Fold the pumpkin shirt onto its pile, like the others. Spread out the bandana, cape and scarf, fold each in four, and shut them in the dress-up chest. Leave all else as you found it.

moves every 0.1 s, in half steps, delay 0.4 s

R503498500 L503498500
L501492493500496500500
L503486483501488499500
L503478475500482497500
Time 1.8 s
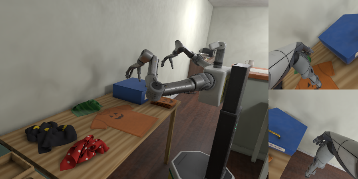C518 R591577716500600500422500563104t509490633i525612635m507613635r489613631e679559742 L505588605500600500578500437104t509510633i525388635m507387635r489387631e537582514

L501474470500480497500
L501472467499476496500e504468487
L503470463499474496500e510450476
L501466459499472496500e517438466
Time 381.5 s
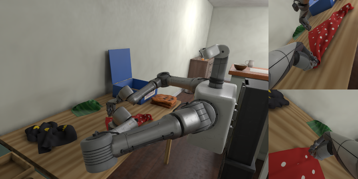C518 R464647552498600501414497550000t519551632i526558636m505550633r489555632e563580585 L481649476500600500542500409000t518451633i528444636m505450635r489448631e477588366

R499502496501512501500t495470501i501524501m500527501r500522500 Lt505463478
R499502496501514501500i500519499m500518499r500513499 Lt505463478
R499502496500516500500t499491499i498510498m500509499r500511499 Lt505463478
R499500496500518500500t500498500i498504499 Lt505463478
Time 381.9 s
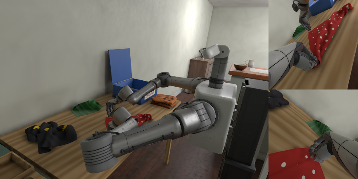C518 R464647552498600501415497552004t517541633i527562637m506560636r489562632e563580585 L481648476500600500542500409000t518451633i528444636m505450635r489448631e477588366

R497502494500518500500r500505500e479502482 Lt505463478
R499502496501518501500i499500500 Lt505463478
R499502496501518501500t500501501i499499500m501500500 Lt505463478
R499502496500518500500t500501500 Lt505463478
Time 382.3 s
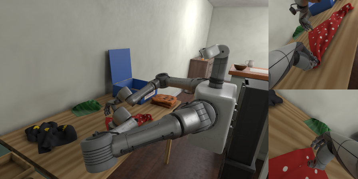C518 R463648551498600502421497561052t513517633i527585636m506584635r489581631e560582583 L481649476500600500542500409000t518451633i528444636m505450635r489448631e477588366

R499502496500516500500 Lt505463478
R499502496500514500500 Lt505463478
R500502497501512499500 Lt505463478
R501500499501510499500 Lt505463478
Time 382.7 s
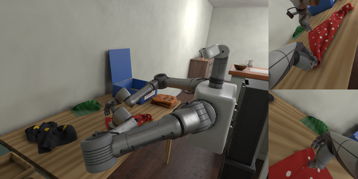C518 R462648550497600502430496571052t513517634i525585636m506584635r489584631e557583580 L481649476500600500542500409000t518451633i528444636m505450635r489448631e477588366

R501498499 Lt505463478
Lt505463478
L503498500t505463478
Lt505463478
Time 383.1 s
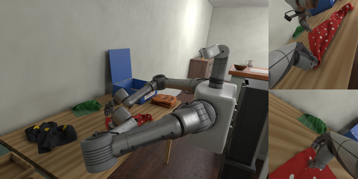C518 R462649549498600503437497578051t513517634i525584636m507584635r489584631e554584577 L481649476500600500542500409000t518451633i528444636m505450635r489448631e477588366

R503500500 Lt505463478
R504504499500502503500 Lt505463478
R504508496500504503500 Lt505463478
R504512496500506500500 Lt505463477
R504512496500506500500 Lt505463477
R504510496500504500500 Lt505463478
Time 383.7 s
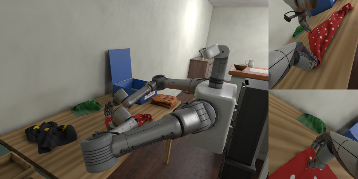C518 R462649549498600503438496579051t513517634i525584636m507584635r489584631e553584576 L481649476500600500542500409000t518451633i528444636m505449635r489448631e477588366

R504508496500504500500 Lt505463478
Lt505463478
Lt505463478
Lt505463478
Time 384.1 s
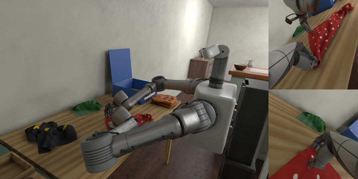C518 R462652548497600503441496581051t513517634i525584636m507584635r489584631e553586575 L481649476500600500542500409000t518451633i528444636m505449635r489448631e477588366

Lt505463478
Lt505463477
R503502500 Lt505463477
R503504500 Lt505463478
R504504501 Lt505463478
R503502503 Lt505463478
R501504501 Lt505463477
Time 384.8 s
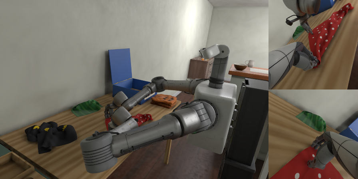C518 R462653547498600503443496582051t513517634i525584636m507584635r489584631e552587574 L481649476500600500542500409000t518451633i528444636m505449635r489448631e477588366

Lt505463477
R503504500 Lt505463478
Lt505463478
Rt500501501 Lt505463478
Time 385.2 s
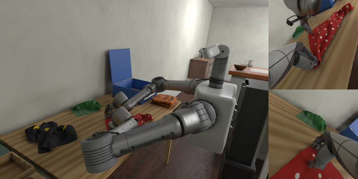C518 R462654547498600503443496582051t513517634i525584636m507584635r489584631e552588574 L481648476500600500542500409000t518450633i528444636m505449635r489448631e477588366

Lt505463478
Lt505463477
Lt505463477
Rt501503500i500496500m500497500r500497500 Lt505463477
R501506501t501505500i500494500m500495500r500495500 Lt505463478
R501506504i500494500m500495500r500495500 Lt505463478
Ri500494500m500495500r500495500 Lt505463478
R500506506503500503500t501506500i500494500m500495500r500495500 Lt505464477
R500506506i500493500m500495500r500495500 Lt505464477
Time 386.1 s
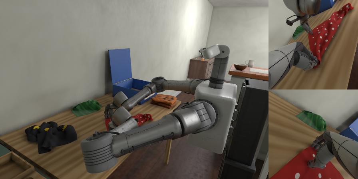C518 R462654547498600503442497582050t513517634i525584636m507584635r489584631e552588574 L481648476500600500542500409000t518450633i528444636m505449635r489448631e477588366

R500506506t501506500i500493500m500495500r500495500 Lt505464477
Rt501507500i500493500m500495500r500495500 Lt505464478
R500506506503500503500t501508500i500493500m500495500r500495500 Lt505464478
Rt501508499i500493499m500495500r500495500 Lt505464478
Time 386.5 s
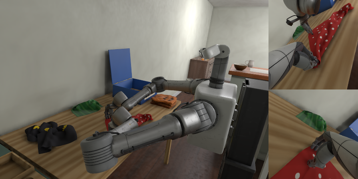C518 R462653548498600503442496582041t513519635i525575636m507577635r489577632e552588574 L481648476500600500542500409000t518450633i528444636m505449635r489448631e477588366

R500506506503500503500t501509499i500493499m500495500r500494500 Lt505464478
R500506506504500501500t501508500i500494500m500495500r500494500 Lt505464478
R500506506504500501500t501506500i500496500m500495500r500494500 Lt505464478
R501506504503500503500t501506500i500495500m500495500r500494500 Lt505464478
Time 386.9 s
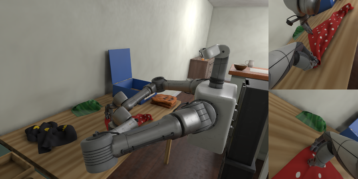C518 R461653548497600503442495582030t514523635i525566636m507571635r489571632e552588574 L481648476500600500542500409000t519450633i528445636m505449636r489448631e477588366

R501508504504500504500t501507500i500494500m500495500r500494500 Lt505464478
R500506506t501507500m500495500r500494500 Lt505464478
R500508506503500503500t501507500i500495499m500494500r500494500 Lt505464478
R500508506503500503500t501508500m500494500r500494500 Lt505464478
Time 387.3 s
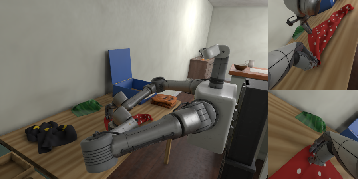C518 R461653549496600505442494581016t515529635i525559636m507564635r489563632e552588574 L481648476500600500542500409000t519450633i528445636m505449636r489448631e477588366

R501508504504500501500t501508499m500494499 Lt505464478
Rt501508498i499497499m500497499 Lt505464478
Rt503523491i497489495m499493496 Lt505464478
Rt505536482i494481490m499490494 Lt505464478
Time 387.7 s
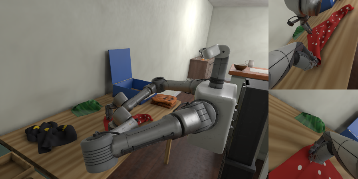C518 R461653550494600507442491581004t516535635i525553635m507558636r489556632e552588574 L481648476500600500542500409000t519450633i528445636m505449636r489448631e477588366

Rt506541477i492478488m499489494 Lt505464478
R501502501t505537478 Lt505464478
Rt505535479 Lt505464478
Rt504535479 Lt505464478
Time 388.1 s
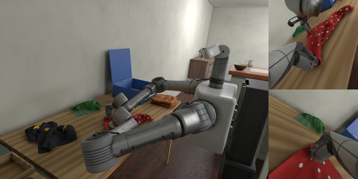C518 R460654550494599508442490581000t517542634i526551635m506552635r489552632e552589574 L481649476500600500542500409000t519450633i528445636m505449636r489448631e477588366

Rt504535480 Lt505464478
Rt504535479 Lt505464478
Rt504535479m499493496 Lt505464478
Rt504533481m499494496 Lt505464478
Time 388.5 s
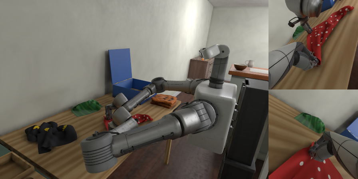C518 R460654550494599508442490581000t518548632i526553635m506548633r489552632e552589574 L481648476500600500542500409000t519450633i528445636m505449636r489448631e477588366

R501498501500498500500t501519490i496489495m500504500r500508501 Lt505464478
R500496503500496500500t497492500i499510500m500524505r500523502 Lt505464478
R499492504499494499500t495469502i500529501m501536504r500531500 Lt505464478
R500490506499492499500t494466503i498531500m500535504r500522499 Lt505464478
R500486506496490499500m499518499r500510498 Lt505464478
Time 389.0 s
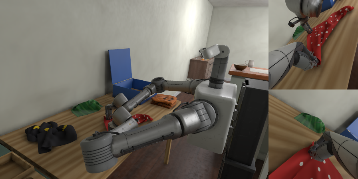C518 R460654550494599508443489581000t518548632i526553635m507547632r489552632e552589574 L481648476500600500542500409000t519450633i528445636m505449636r489448631e477588366

R499486504496490499500m499506499r500506499 Lt505464478
R499486504497490497500 Lt505464478
R499486504499490499500 Lt505464478
R499486504499488499500 Lt505464478
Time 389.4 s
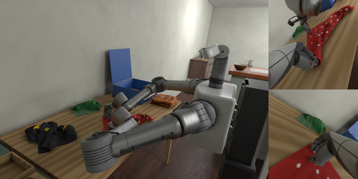C518 R460653551494600508439490579038t514525634i526578636m508580636r489581632e553588575 L481649476500600500542500409000t519450633i528445636m505449636r489448631e477588366

R499486504497488497500 Lt505464478
R499486504496490499500 Lt505464478
R499486507496490499500 Lt505464478
R500488506499490499500 Lt505464478
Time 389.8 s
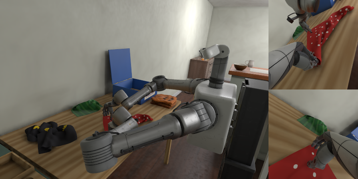C518 R459651552496600505433493574055t513515634i525586636m507586635r489586631e554586577 L481649476500600500542500409000t519450633i528445636m505449636r489448631e477588366

R499488504499492499500e499486501 Lt505464478
R500490503499494499500 Lt505464478
R500492503499494499500 Lt505464478
Lt505464478
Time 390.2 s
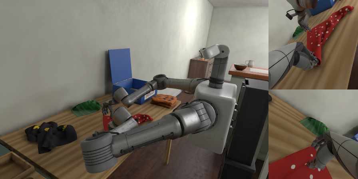C518 R458648553497600503427496569055t513515634i525586636m507586635r489587631e556584578 L481649476500600500542500409000t519450633i528445636m505449636r489448631e477588366

Lt505464478
Lt505464478
Lt505464478
Lt505464478
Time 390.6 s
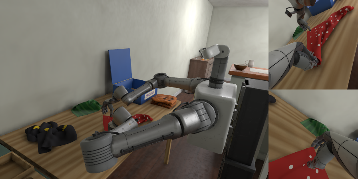C518 R458646553498600502424497565055t513515634i525586636m507586635r489587631e556581579 L481649476500600500542500409000t519450633i528445636m505449636r489448631e477588366

R503498500500504500500 Lt505464478
R504498499500510500500 Lt505464478
R506500497500518500500 Lt505464478
R504502496500522500500 Lt505464478
R504504496500524500500 Lt505464478
R503506497501526501500 Lt505464478
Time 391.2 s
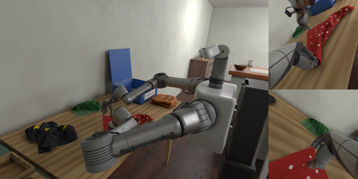C518 R458646553498600502425498566055t513515634i525586636m507586635r489587631e556581579 L481649476500600500542500409000t519450633i528445636m505449636r489448631e477588366

R503508497501528501500 Lt505464478
R504510499501528501500 Lt505464478
R504512499500524500500 Lt505464478
R504514499500520500500e482506479 Lt505464478
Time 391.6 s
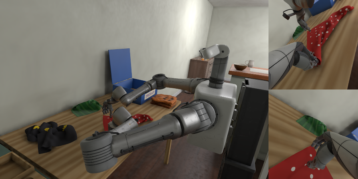C518 R458647553499600502436498577055t513515634i525586636m507586635r489587631e554583577 L481649476500600500542500409000t519450633i528445636m505449636r489448631e477588366

R503514500500512500500e487506485 Lt505464478
R503512500500506500500 Lt505464478
Lt505464478
Lt505464478
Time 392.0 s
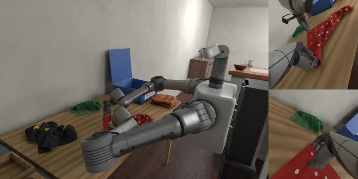C518 R458650552498600502452497588055t513515634i525586636m507586635r489587631e550586572 L481649476500600500542500409000t519450633i528445636m505449636r489448631e477588366

Lt505464478
Lt505464478
Lt505464478
Lt505464478
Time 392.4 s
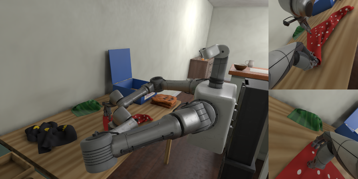C518 R459652552499600502456497590055t513515634i525586636m507586635r489587631e549587571 L481649476500600500542500409000t519450633i528445636m505449636r489448631e477588366

Lt505464478
Lt505464478
R501500501 Lt505464478
R501502501 Lt505464478
R503504500 Lt505464478
Lt505464478
R503502500 Lt505464478
R503502500 Lt505464478
R503504500 Lt505464478
R503504500 Lt505464478
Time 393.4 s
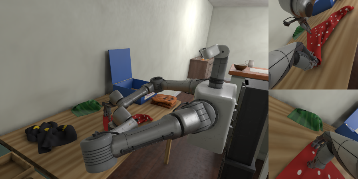C518 R458653552499600502456497590055t513515634i525586636m507586635r489587631e549587570 L481649476500600500542500409000t519450633i528445636m505449636r489448631e477588366

R503506500 Lt505464478
Lt505464478
Lt505464478
Lt505464478
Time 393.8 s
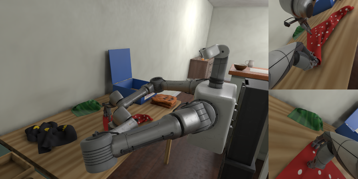C518 R458654552499600502456497590055t513515634i525586636m507586635r489587631e549588570 L481649476500600500542500409000t519450633i528445636m505449636r489448631e477588366

Rt500501499 Lt505464478
R503506500 Lt505464478
Lt505464478
Rt500501500 Lt505464478
Lt505464478
Rt500502500i500498499m500499500r500498500 Lt505464478
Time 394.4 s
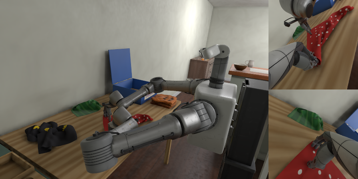C518 R458654552499600502456498590055t513515634i525587636m507586635r489587631e549588570 L481649476500600500542500409000t519450633i528445636m505449636r489448631e477588366

R501506501503500500500t501505501i500494500m500495501r500495500 Lt505464478
Rm500495500 Lt505464478
Ri500495500m500495500r500495500 Lt505464478
Rt501505500i500496500m500496500r500496500 Lt505464478
Rt501505500m500497500 Lt505464478
Lt505464478
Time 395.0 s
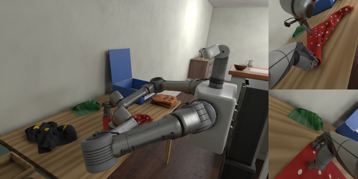C518 R458654552499600502456497590054t513515633i525584635m507585635r489584631e549588570 L481648476500600500542500409000t519450633i528445636m505449636r489448631e477588366

R504508501503502503500t501506500 Lt505464478
Lt505464478
Rt501506500 Lt505464478
Rt501506500 Lt505464478
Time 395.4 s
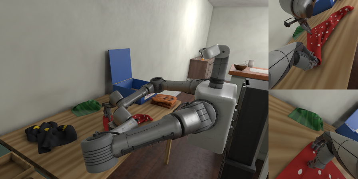C518 R458654552499600502456498590046t513516634i525578636m506579635r489579631e548588570 L481648476500600500542500409000t519450633i528445636m505449636r489448631e477588366

Rt501510499i499495499m500497499r500497500 Lt505464478
Rt502524495i499487497m500493498r500493500 Lt505464478
Rt503533491i498482495m500490497 Lt505464478
Rt502528492i499485496m500491498r500494500 Lt505464478
Rt500509498i500494499m500495500r500494500 Lt505464478
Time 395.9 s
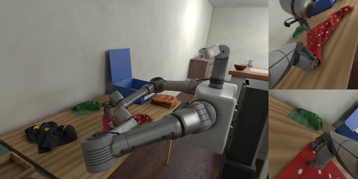C518 R458654552498600503456497590044t513518634i525578636m506578635r489579631e549588570 L481648476500600500542500409000t519450633i528445636m505449636r489448631e477588366

Rt498496502i501500501r500494500 Lt505464478
Rt497494503i500501502m500499502r500494500 Lt505464478
Rt498493503i500502502r500495500 Lt505464478
Rt498493503 Lt505464478
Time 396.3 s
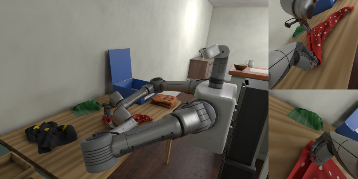C518 R458655552498600503456497590004t518545628i523561632m506568632r489571631e549589570 L481649477500600500542500409000t519450633i528445636m505449636r489448631e477588366

Rm500499501r500497500 Lt505464478
Rt499495502i501501501 Lt505464478
Rt499494502i501501501r500498500 Lt505464478
Rr500498500 Lt505464478
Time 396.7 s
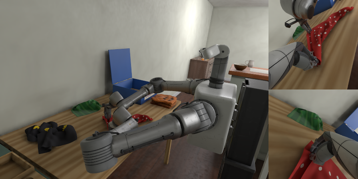C518 R458654552498600504456496590007t517541631i524561633m506566634r489564631e549588570 L481648476500600500542500409000t519450633i528445636m505449636r489448631e477588366

Lt505464478
R503504500499498499500t499494502i500503501m500501501r500502500 Lt505464478
Rt499493502i500506501m500504501r500508500 Lt505464478
R503506500497500497500t499492502i500508501m500506501r500510500 Lt505464478
R504506501t499492501i500508500m500506500r500509500 Lt505464478
R504506501497500500500t499492501i500506500m500505500 Lt505464478
Rt499492501i501505500m500504500 Lt505464478
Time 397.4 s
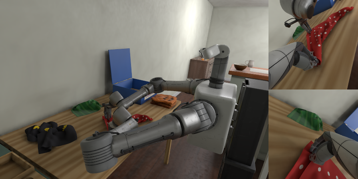C518 R458654552498600503456496590010t517538633i525563635m506565635r489560631e549588570 L481648476500600500542500409000t519450633i528445636m505449636r489448631e477588366

R504506501499500499500t499492502 Lt505464478
Rt499492502 Lt505464478
Rt499496501i500502500r500499500 Lt505464478
Rt500503500i499498500m500499500r500496500 Lt505464478
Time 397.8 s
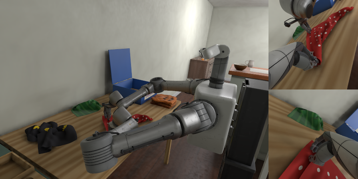C518 R458654552499600502456498590021t516534633i524571635m506571635r489571631e549588570 L481649476500600500542500409000t519450633i528445636m505449636r489448631e477588366

Rt500508498i499495499m500497499 Lt505464478
R503506500t501513497i499492499m500496499 Lt505464478
Rt501511497 Lt505464478
Rt500505499i500497500m500498500r500499500 Lt505464478
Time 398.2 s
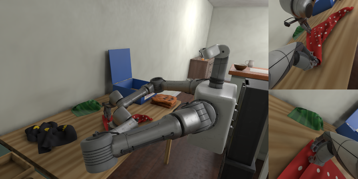C518 R458654552499600501456499590025t515532634i525573635m506573635r489572631e549588570 L481648476500600500542500409000t519450633i528445636m505449636r489448631e477588366

Rt499499500i501500500r500498500 L500500506500502500500t505464478
Rt498496502i500502501 L499504513500504500500t505464478
Rt499495502i500502501m500500501r500498500 L497506520500506500500t505464478
Rt499495502i500503501 L496508521499508501500t505464478
